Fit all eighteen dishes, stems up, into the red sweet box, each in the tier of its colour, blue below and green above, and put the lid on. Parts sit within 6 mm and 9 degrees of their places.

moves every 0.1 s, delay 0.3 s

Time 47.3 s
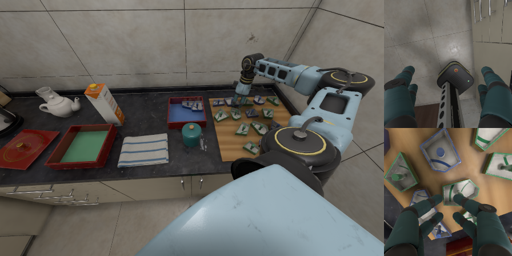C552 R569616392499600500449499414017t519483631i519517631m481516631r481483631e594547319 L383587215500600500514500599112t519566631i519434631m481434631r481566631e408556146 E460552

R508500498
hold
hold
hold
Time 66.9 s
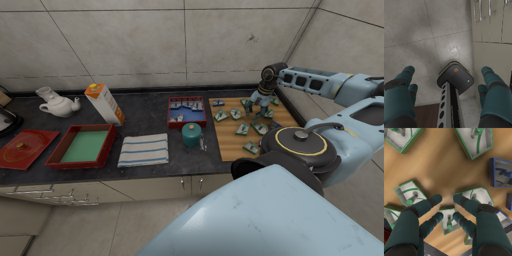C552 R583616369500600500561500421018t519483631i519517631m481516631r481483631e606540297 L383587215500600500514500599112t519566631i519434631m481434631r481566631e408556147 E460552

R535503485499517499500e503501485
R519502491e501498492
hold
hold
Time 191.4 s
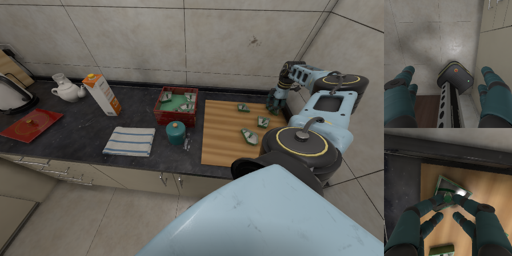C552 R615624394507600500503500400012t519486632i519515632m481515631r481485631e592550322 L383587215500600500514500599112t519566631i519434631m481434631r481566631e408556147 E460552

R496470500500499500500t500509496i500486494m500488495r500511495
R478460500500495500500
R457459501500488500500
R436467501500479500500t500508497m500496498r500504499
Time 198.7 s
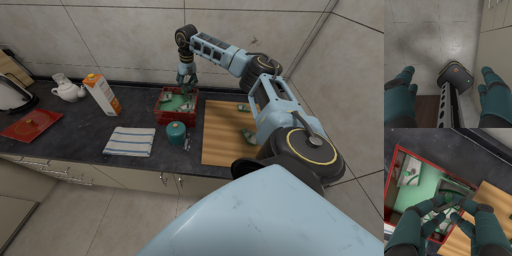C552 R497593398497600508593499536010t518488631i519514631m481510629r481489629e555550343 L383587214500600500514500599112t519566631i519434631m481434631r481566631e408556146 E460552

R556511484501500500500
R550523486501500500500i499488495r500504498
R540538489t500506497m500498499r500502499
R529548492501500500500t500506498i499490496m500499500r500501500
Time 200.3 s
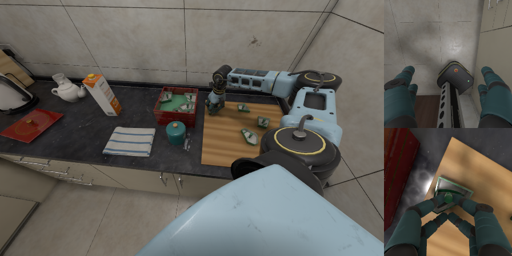C552 R530625390497599512593499536010t518488631i519514632m481508629r481492629e584553330 L383587215500600500514500599112t519566631i519434631m481434631r481566631e408556147 E460552

Rt500501500i500497499m500501500r500499500
Rt500501500i500499500m500498499r500501499
Rt500498500i500502500m500500499r500499500
Rt500496500i500504500m500503500r500497500
Rm500503500
hold
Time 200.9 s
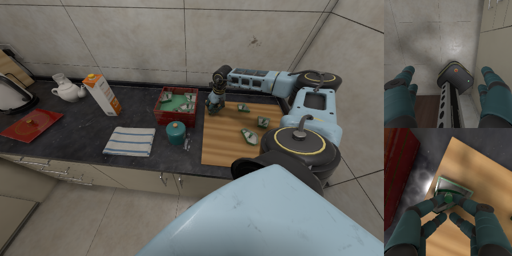C552 R530625390497599512593499536012t518487631i519515632m481509629r481491629e584553330 L383587215500600500514500599112t519566631i519434631m481434631r481566631e408556147 E460552

hold
Rm500501501r500499501
R501492499i500499499m500503501r500497501
R501477499m500504501
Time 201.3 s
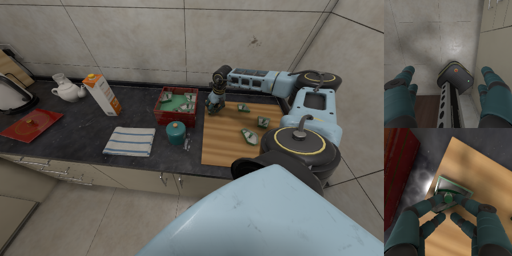C552 R530625389497599512593499536018t518484631i519518632m481512629r481488629e584553330 L383587215500600500514500599112t519566631i519434631m481434631r481566631e408556146 E460552

R500471500497504499500i500499500m500503501r500497501
R500477500490511498500m500502501
R500489501487513498500m500502501r500498501
R499497500490510499500
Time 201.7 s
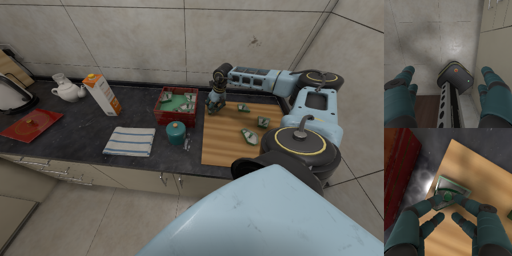C552 R530620389497599511594499535018t518484631i519517631m481515630r481485630e584552329 L383587215500600500514500599112t519566631i519434631m481434631r481566631e408556146 E460552

R499499500495505499500
R500499499
hold
hold
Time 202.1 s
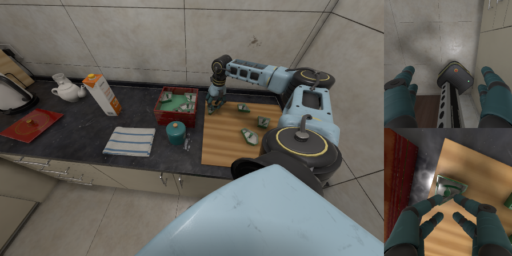C552 R530617389500600500597500524017t518484631i519517631m481517631r481484631e580553332 L383587215500600500514500599112t519566631i519434631m481434631r481566631e408556146 E460552

R501507500t500497500i500502500m500503500r500497500
R500514500e498499502
R500518500
R499517500
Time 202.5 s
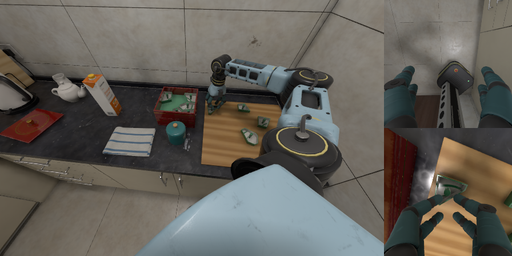C552 R530617390500600500597500523018t518483631i519517631m481517631r481483631e580553333 L383587215500600500514500599112t519566631i519434631m481434631r481566631e408556146 E460552

R500511499
R500506499
hold
hold
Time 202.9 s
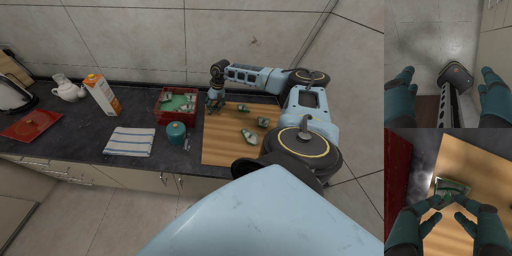C552 R530623390500600499597500523022t518481631i519519631m481519631r481481631e579554333 L383587215500600500514500599112t519566631i519434631m481434631r481566631e408556146 E460552

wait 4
R500499499
hold
hold
Rt500505500i500494500m500496500r500505500
hold
Rt500505500i500494500m500496500r500505500
Rt500504500m500496500r500504500
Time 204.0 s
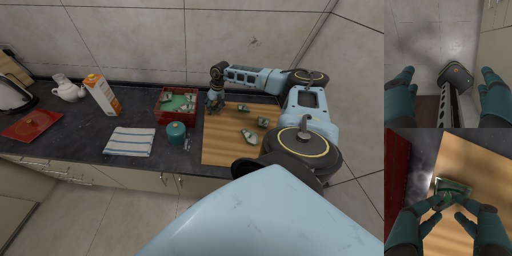C552 R530624390500600500597500523020t518482631i519518631m481519631r481482631e579554333 L383587215500600500514500599112t519566631i519434631m481434631r481566631e408556146 E460552

Rt500502499i500496498m500498499r500503499
Rt500506498i500490496m500492497r500508497
Rt500509496i500485493m500488495r500513494
Rt500510496i500484493m500488495r500512494
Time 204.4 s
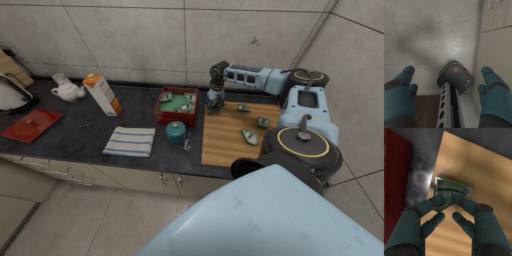C552 R530624390500600500597500523011t518486631i519514632m481514631r481487631e579554333 L383587215500600500514500599112t519566631i519434631m481434631r481566631e408556146 E460552

R500492500t500510496i500484493m500491496r500509496
R500480500m500493497r500507497
R497462500i500485494r500506498
R493444501m500494498
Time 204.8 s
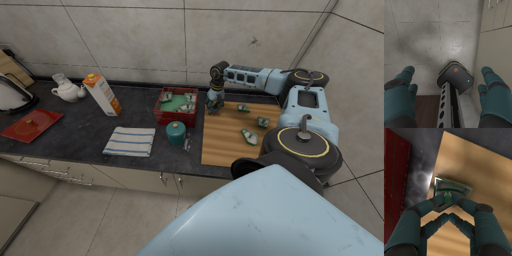C552 R530624390500600500597500523008t518487631i519512631m481507628r481495627e579554333 L383587215500600500514500599112t519566631i519434631m481434631r481566631e408556146 E460552

R483434503
R472432506
R457444510t500508497i500487495m500495498r500504498
R443464513m500496498
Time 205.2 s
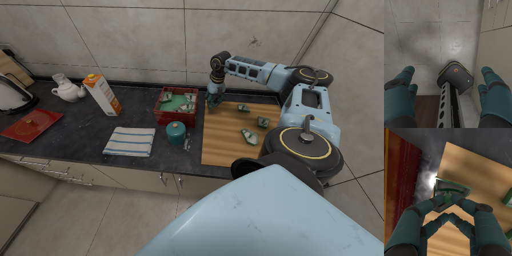C552 R527608390500600500597500523008t518487631i519512631m481507628r481495628e578551334 L383587215500600500514500599112t519566631i519434631m481434631r481566631e408556146 E460552

R432482516t500507497i500488495r500503498e437494525 Le500500499
R426494517m500497499r500503499
R424498518501501500500t500507498
R424499517
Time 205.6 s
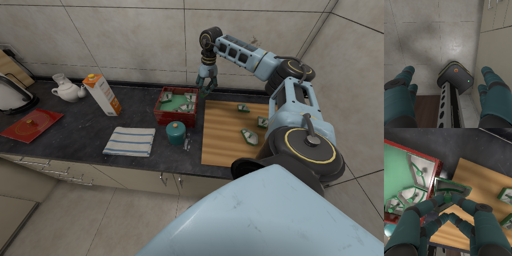C552 R511594395500600499597500523009t518487631i519512631m481507628r481494628e564549341 L383587215500600500514500599112t519566631i519434631m481434631r481566631e408556146 E460552

R433502514
R450507510i500489496m500497499r500503499
R470509506t500506497i500490496m500499499r500501499
R486507503t500505498i500491497
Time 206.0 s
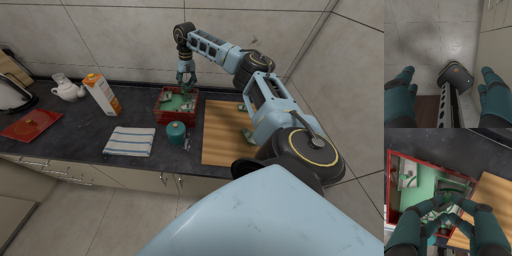C552 R486593401500600499597500522009t518487631i519512631m481507629r481494628e537547345 L383587215500600500514500599112t519566631i519434631m481434631r481566631e409556146 E460552

Ri500492497m500501500r500499500
Rt500506498i500490496m500499499r500501499
R501500500t500507498i500489496m500497499r500503499
Ri500488495m500496498r500504498
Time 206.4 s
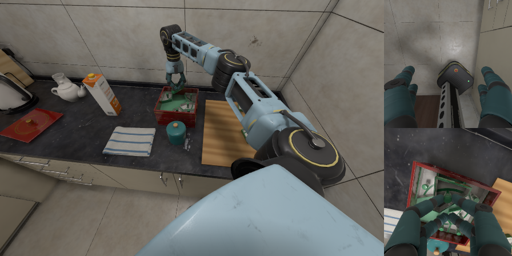C552 R478595402500600500597500522009t518487631i519512631m481508628r481494628e527547343 L383587214500600500514500599112t519566631i519434631m481434631r481566631e409556146 E460552

hold
Ri500489495m500497499r500503499
R501504500500503500500t500506498i500490496m500498500r500502500
R501509500500505500500m500499500r500501500
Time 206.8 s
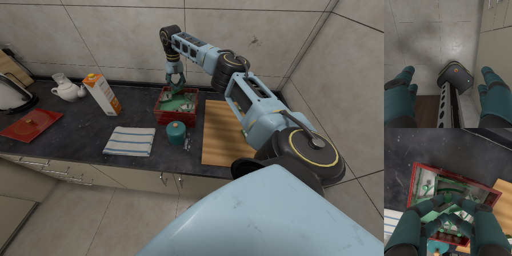C552 R478595403500600500597500522009t518487631i519512631m481507628r481494628e526547343 L383587214500600500514500599112t519566631i519434631m481434631r481566631e409556146 E460552

R501517500t500505498i500491497
R501523499i500492497m500499500r500500499
R501525499m500501500r500499500
R501523499t500504498i500493497
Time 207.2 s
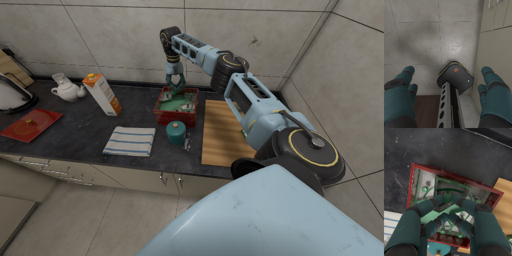C552 R478598403500600500598500519009t518487631i519512631m481508629r481494628e526548343 L383587214500600500514500599112t519566631i519434631m481434631r481566631e409556146 E460552

R501520500i500492497
R500515500t500505498i500491497m500499500r500501500
R500511501t500507497i500488495m500496498r500504498
R500507501t500508497i500487494m500494498r500506498
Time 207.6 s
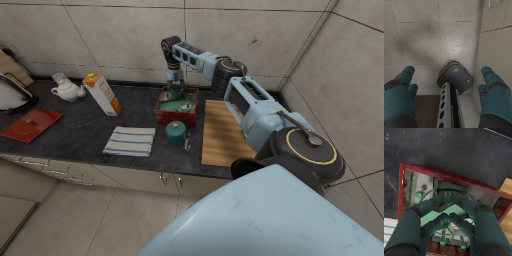C552 R478606403500600500598500518009t518487631i519512631m481509629r481493628e526552343 L383587214500600500514500599112t519566631i519434631m481434631r481566631e409556146 E460552

Rr500505498
hold
Ri500488495
hold
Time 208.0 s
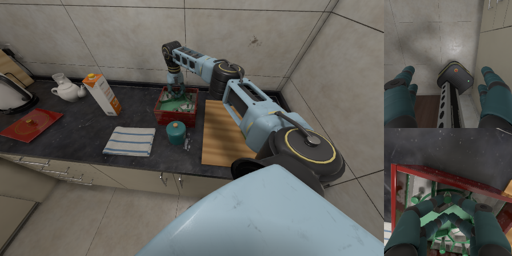C552 R478609403500600500598500518008t518487631i519512631m481507628r481494628e525553343 L383587215500600500514500599112t519566631i519434631m481434631r481566631e409556146 E460552

hold
Rt500504499i500494498m500498499r500502499
Rt500499500i500499500m500500499r500501500
Rt500498500i500502500m500502500r500498500
Rt500497500i500503500m500503500r500497500
R501500499r500497500
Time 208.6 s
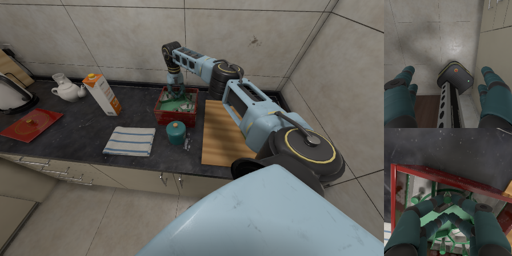C552 R478609404500600500598500518009t518487631i519512631m481507629r481494628e524553343 L383587215500600500514500599112t519566631i519434631m481434631r481566631e409556146 E460552

hold
Ri500502500m500504501r500495501
Rm500505502r500494502
R501492499m500505502r500494502
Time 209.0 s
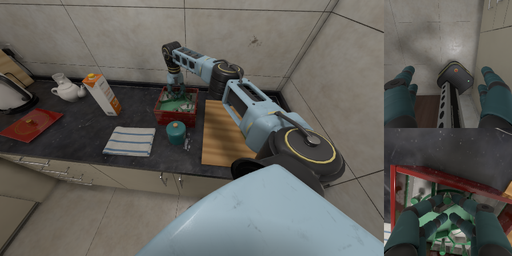C552 R478609403500600500598500518015t518484631i519515631m481510629r481491628e525553343 L383587215500600500514500599112t519566631i519434631m481434631r481566631e409556146 E460552

R502479499i500501500r500495502
R515470495m500503501
R537471488500498500500t501500500
R560480481500497500500
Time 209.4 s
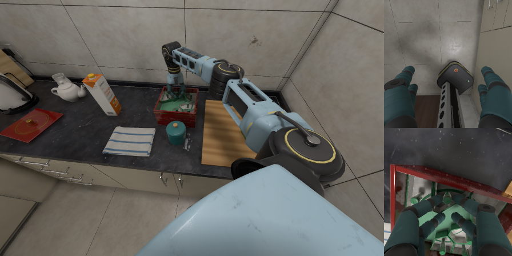C552 R478608403500600500598500518017t518483631i519516631m481515630r481486630e525552343 L383587214500600500514500599112t519566631i519434631m481434631r481566631e409556146 E460552

R575489477500495500500
R580496475499493500500
R581499474499492500500
R581502473499492500500
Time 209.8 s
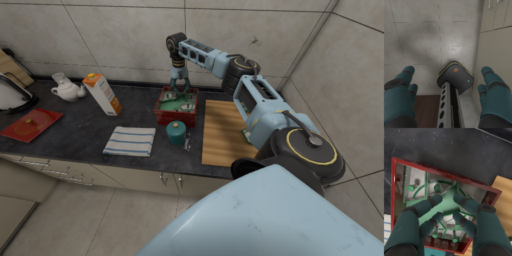C552 R490600400500600501598500520017t519483631i519517631m481517631r481484631e547550345 L383587214500600500514500599112t519566631i519434631m481434631r481566631e409556146 E460552

R580504473499492500500
R580509473498493500500
R580512474498493500500
R580515474499493499500
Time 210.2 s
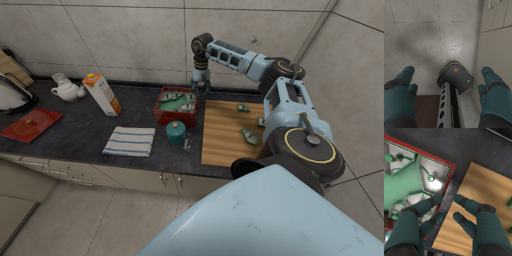C552 R515600391500600501596500529017t519483631i519517631m481517631r481484631e574550336 L383587215500600500514500599112t519566631i519434631m481434631r481566631e408556146 E460552

R579516475499492499500
R578516475499492499500
R578516475499492500500e535491451
R578516474499492500500e530492450
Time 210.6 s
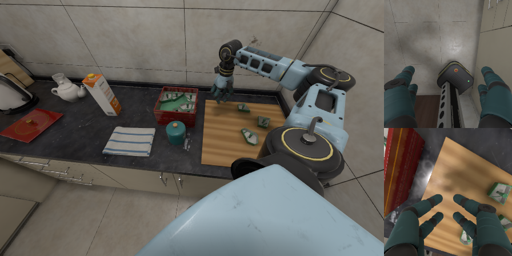C552 R541604383500600501593500537017t519483631i519517631m481517631r481484631e592548322 L383587215500600500514500599112t519566631i519434631m481434631r481566631e408556146 E460552

R578516474500492500500e525495452
R577516474500493500500
R577515475500493499500
R569515478500494499500
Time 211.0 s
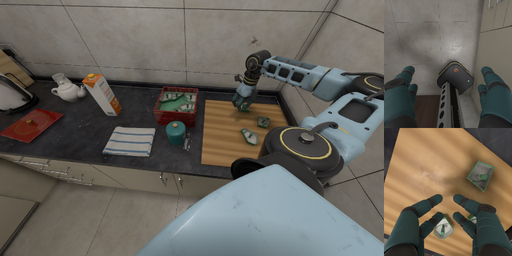C552 R567610375500600500589500545017t519483631i519517631m481517631r481484631e603545306 L383587215500600500514500599112t519566631i519434631m481434631r481566631e408556147 E460552

R555513482
R537509487
R520505493
hold
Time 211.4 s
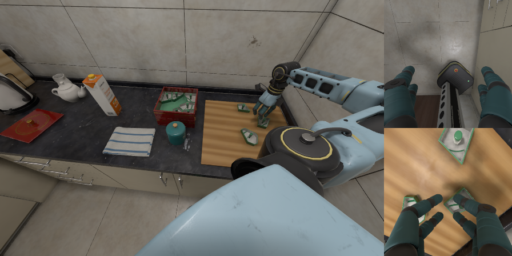C552 R592615368500600500585500552017t519483631i519517631m481517631r481484631e607544294 L383587215500600500514500599112t519566631i519434631m481434631r481566631e408556147 E460552

hold
hold
hold
hold
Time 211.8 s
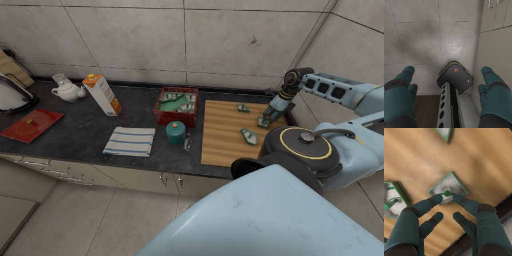C552 R599618365500600500585500553017t519483631i519517631m481517631r481484631e607543292 L383587215500600500514500599112t519566631i519434631m481434631r481566631e408556147 E460552

R499506500t500497500i500503500m500503500r500497500
R499513500e500506502
R499518500m500502500
R499517500
R499512499
hold
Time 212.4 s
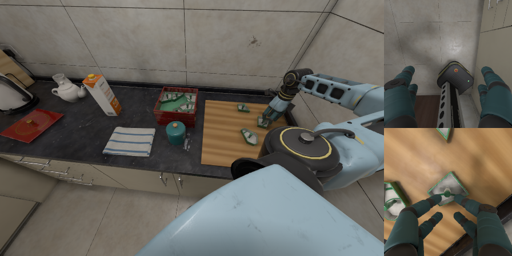C552 R598620365500600500585500553022t519481631i519519631m481519631r481481631e607544293 L383587215500600500514500599112t519566631i519434631m481434631r481566631e408556147 E460552

hold
hold
hold
Rt500505500i500494500m500495500r500505500
